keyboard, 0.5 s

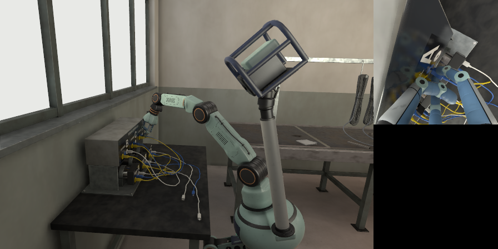R -262 422 1422, -41 91 4, 91 41 -9, 20, tips 0 28 102, 10 4 147, -14 7 149. Base. Camera 599, 1 24 97, 100 -3 0

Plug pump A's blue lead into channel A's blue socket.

> s1 z18 index 22 8 4 middle -22 14 0
